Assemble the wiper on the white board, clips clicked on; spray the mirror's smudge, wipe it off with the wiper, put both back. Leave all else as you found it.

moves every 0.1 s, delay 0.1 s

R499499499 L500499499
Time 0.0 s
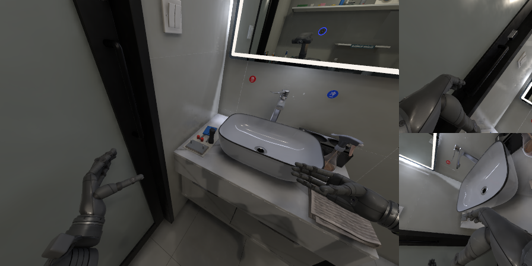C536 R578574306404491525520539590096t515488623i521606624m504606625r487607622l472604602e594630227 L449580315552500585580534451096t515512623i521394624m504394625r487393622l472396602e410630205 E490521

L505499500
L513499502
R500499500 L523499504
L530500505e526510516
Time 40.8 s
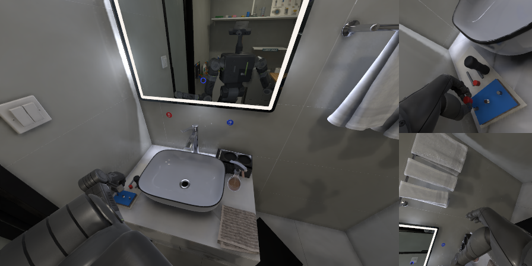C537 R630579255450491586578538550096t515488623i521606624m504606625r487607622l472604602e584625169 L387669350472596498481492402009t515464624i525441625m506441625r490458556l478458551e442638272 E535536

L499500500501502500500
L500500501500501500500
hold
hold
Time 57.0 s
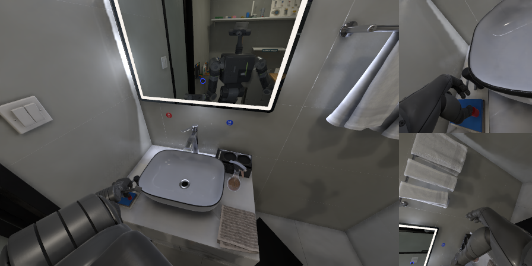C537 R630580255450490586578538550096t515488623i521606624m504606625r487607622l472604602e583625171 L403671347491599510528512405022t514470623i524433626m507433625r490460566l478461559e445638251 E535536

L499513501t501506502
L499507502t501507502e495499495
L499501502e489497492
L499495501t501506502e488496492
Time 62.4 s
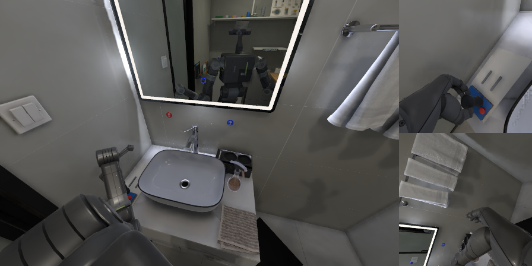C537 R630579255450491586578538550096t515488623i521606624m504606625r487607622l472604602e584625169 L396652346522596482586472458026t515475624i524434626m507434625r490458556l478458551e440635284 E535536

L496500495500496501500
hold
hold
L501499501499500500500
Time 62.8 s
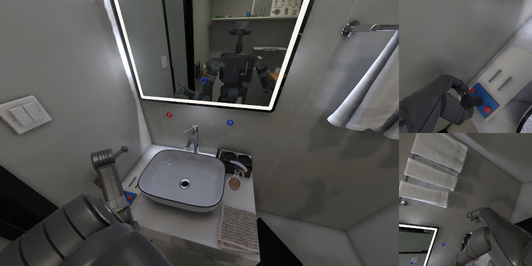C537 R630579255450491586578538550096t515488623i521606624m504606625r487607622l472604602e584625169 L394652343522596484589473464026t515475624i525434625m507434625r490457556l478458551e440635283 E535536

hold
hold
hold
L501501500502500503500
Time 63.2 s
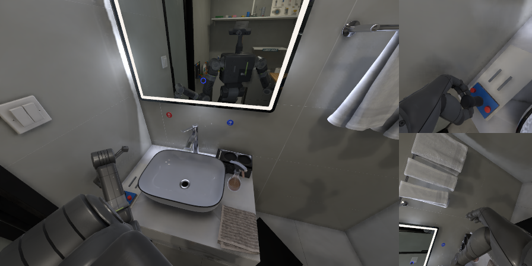C537 R630579255450491586578538550096t515488623i521606624m504606625r487607622l472604602e584625169 L394652343522596483589473464026t515475624i525434625m507434625r490457556l478458551e440635283 E535536

L501503500504500506500
L501504500503500505500
L501504500
L501503501
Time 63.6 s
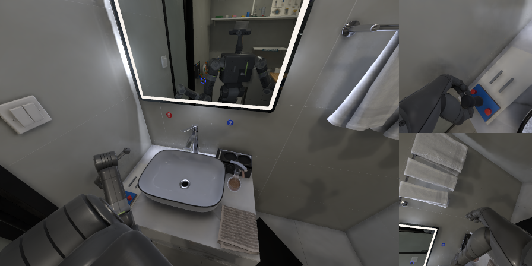C537 R630579255450491586578538550096t515488623i521606624m504606625r487607622l472604602e583625169 L394654343517598486591479463026t515475624i525434625m507434625r490457556l478458551e442637280 E535536

hold
hold
hold
L500500500
L500502500
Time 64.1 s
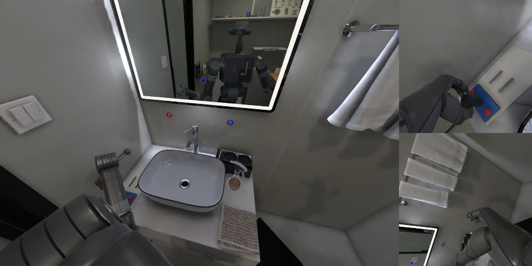C537 R630579255450491586578538550096t515488623i521606624m504606625r487607622l472604602e584625169 L394655343517598486591479463026t515475624i525434625m507434625r490457556l478458551e443637279 E535536

L500504500
L501505501
L501504501
L501503501
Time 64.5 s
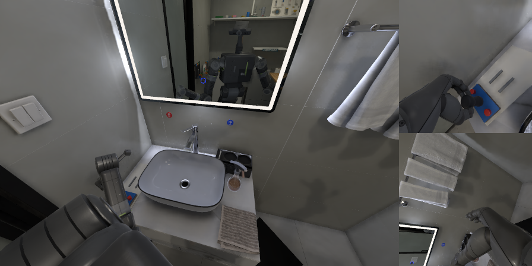C537 R630579255450491586578538550096t515488623i521606624m504606625r487607622l472604602e584625169 L394656343517598486591479463026t515475624i525434625m507434625r490457556l478458551e443637279 E535536

L500502501
L500501500t504480494i497512496m499508497
hold
hold
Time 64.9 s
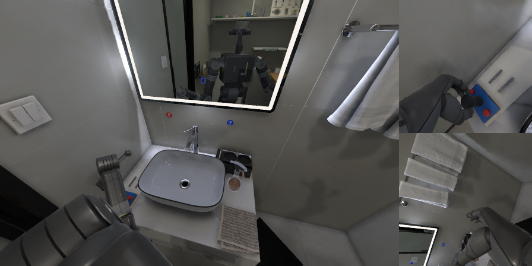C537 R630579255450491586578538550096t515488623i521606624m504606625r487607622l472604602e584625169 L394657343517598486591479463026t516475624i524434625m506434625r490457556l478458551e443637278 E535536

hold
L501502501500513501500t502479494i498515496m500509497
L502504501500527501500t501478494
L502503501499539500500
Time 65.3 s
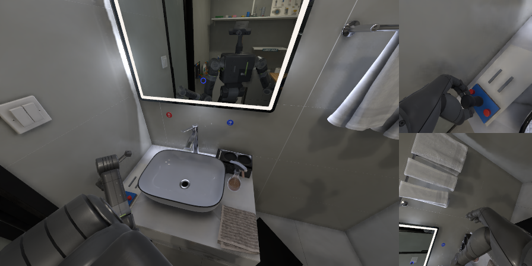C537 R630579255450491586578538550096t515488623i521606624m504606625r487607622l472604602e583625169 L394658343514598485585480452026t517474624i523433626m506434625r490457556l478458551e441637275 E535536

L503503502499546500500
L503503501499549500500
L503502501500550499500
L503503500500550499500
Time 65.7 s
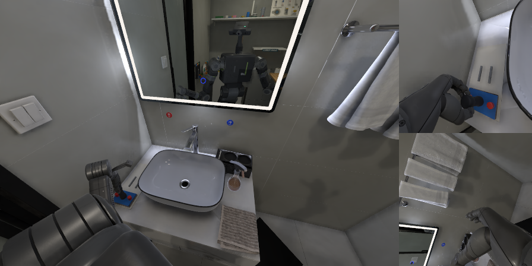C537 R630579255450491586578538550096t515488623i521606624m504606625r487607622l472604602e583625170 L395658344501598478538480410026t516475624i523434626m506434625r490457556l478458551e428634266 E535536

L503503500499550499500
L503502499499550500500
L502503499499549499500
L502503499500543499500
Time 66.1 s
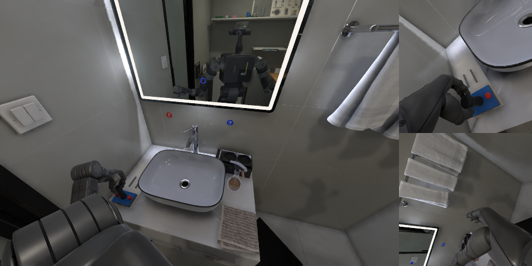C537 R630579255450491586578538550096t515488623i521606624m504606625r487607622l472604602e584625170 L395658344488597481478479405026t516475624i523434626m506435625r490457556l478458551e417629262 E535536

L502502499500535499500t501483496i499511497m500507498
L501502499499520500500t500494499i500503499m500502499
L500501500499507500500t500501500i500499500m500499500
Li500498500m500498500
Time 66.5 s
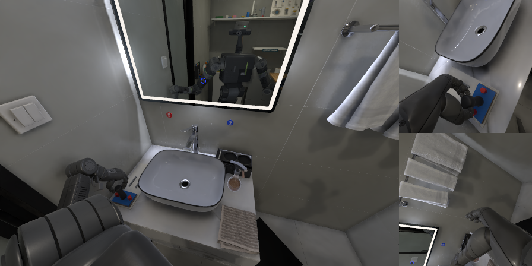C537 R630579255450491586578538550096t515488623i521606624m504606625r487607622l472604602e584625169 L395658344481598489435479427027t516476625i524434626m506434625r490457556l478458551e408623263 E535536

Lt500501500i499498500m500498500
L500501500500500500500t500502500i500498500m500497500
Lt500505500i500494500m500494500r500501501l500501501
Lt500503500r500501502
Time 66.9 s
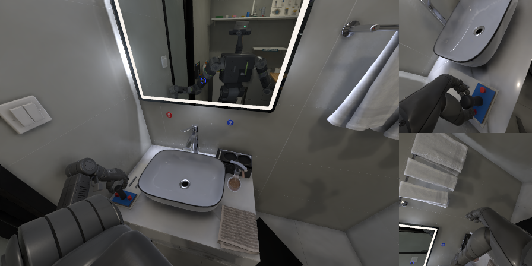C537 R630579255450491586578538550096t515488623i521606624m504606625r487607622l472604602e584625169 L395658343481598489434479428032t516478625i523431626m506431625r490457556l478458551e408623263 E535536

L501499501t500501500i500497500r500502506l500501504
Lr500501504
Lr500502506l501501506
Lt499499500r500501505
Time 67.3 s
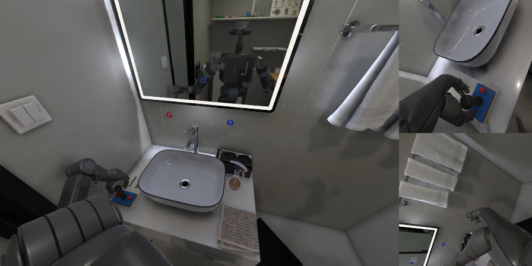C537 R630579255450491586578538550096t515488623i521606624m504606625r487607622l472604602e584625169 L395658343481598489434479427039t516480625i524426626m506427625r490459561l478460555e408623263 E535536

L501498501l501501504
hold
Lr500500501
hold
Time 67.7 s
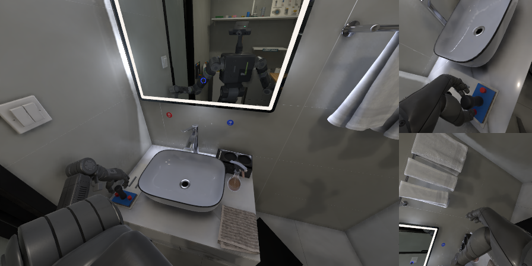C537 R630579255450491586578538550096t515488623i521606624m504606625r487607622l472604602e584625169 L396658343481598489434479427038t515479625i524426626m506426625r490460566l479461559e408623263 E535536

L501500500
hold
L500499500
L499498500499492500500e506504501
L498498501498477500500
L499498502497461500500
L499498502495451499500
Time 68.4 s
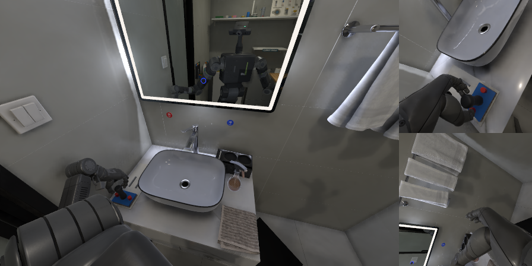C537 R630579255450491586578538550096t515488623i521606624m504606625r487607622l472604602e584625169 L395658343484597483452478415038t515479625i524426626m506426625r490460566l479461559e412626263 E535536

L499499502495445498500e527517509
L499500502496444498500
L498500501496443497500
L497499500497443496500
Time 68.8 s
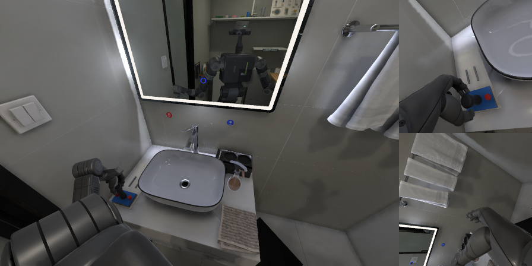C537 R630579255450491586578539550096t515488623i521606624m504606625r487607622l472604602e584625169 L395657343503596473516473405038t515479625i524426626m506426625r490460566l479461559e421631266 E535536

L498499500498444495500
L498500499499444495500
L499500498500444495500
L499500497501444495500
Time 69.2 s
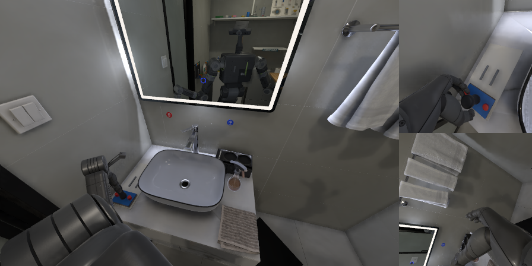C537 R630579255450491586578538550096t515488623i521606624m504606625r487607622l472604602e584625169 L394657343532594487583466455038t515479625i524426626m506426625r490460566l479461559e436636278 E535536

L500500497501448495500t500495500i500506500m500505500
L501500497501456496500
L501500498501470498500t500495500i500506500m500505500
L501500500500486499500t501498500i500502500m500501500
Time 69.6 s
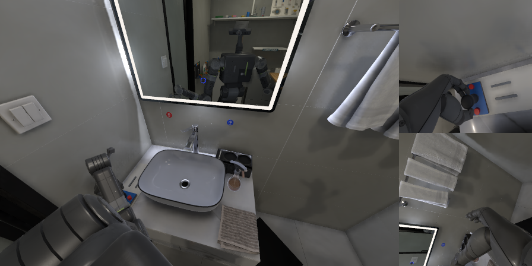C537 R630579255450491586578538550096t515488623i521606624m504606625r487607622l472604602e584625169 L394657343538591515590460518032t514477625i524431626m506430625r490460566l479461559e447636286 E535536

L501501501t502490497i499505498m500504498r500500499l500500499
L501503500500500500500t503481495i499509497m500508497r500500497l500500497
L501504501500509500500t503476492i498512496m500510496
L500503502500523500500t503477493r500500497l501500497
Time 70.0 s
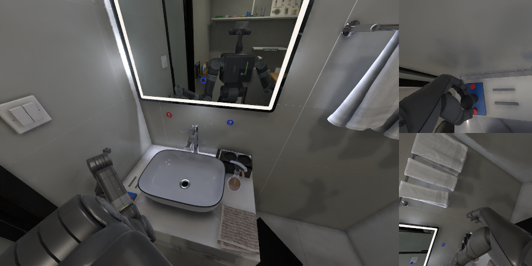C537 R630579255450491586578538550096t515488623i521606624m504606625r487607622l472604602e583625169 L394658343537591518589460523028t515475624i524432625m506431624r490460564l479461558e447636286 E535536

L500503503499538500500r500500497l501499498
L500502504499550500500l501499498
L501502505499557499500m500508498r500500497l500500498
L501503505500559499500
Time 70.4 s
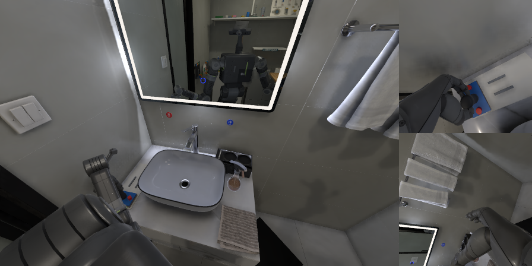C537 R630579255450491586578538550096t515488623i521606624m504606625r487607622l472604602e583625169 L394658343540592494587460471028t516475624i524432625m506432624r491460561l479460555e436635280 E535536

L502502504500559499500t500477494r500499497l500500498
L503502503500558500500
L504503503499559500500
L504503502499559500500t500477493i499510498r499499498l500499499
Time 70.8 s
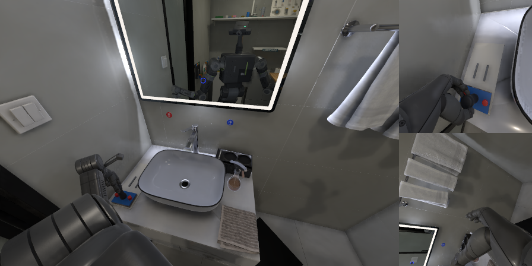C537 R630579255450491586578538550096t515488623i521606624m504606625r487607622l472604602e584625169 L395658343522591466536460416028t516475624i524433625m506432624r491459558l479460553e422631275 E535536

L504502501500559499500
L504502500500558499500
L504503499499558499500r500498499l500499499
L503502499499559500500
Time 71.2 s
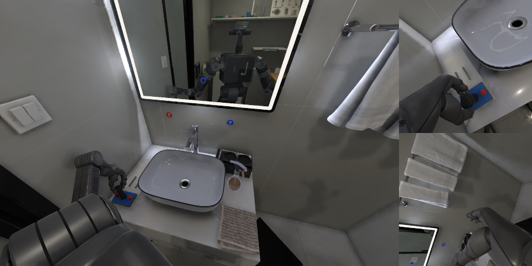C537 R630579255450491586578538550096t515488623i521606624m504606625r487607622l472604602e584625169 L395658344493591460470459414028t515475624i524433625m506432624r490458556l479459552e412625274 E535536

L503502498499559500500e469474500
L503503497499559499500
L502503497499554499500e470469501
L501502497499546499500
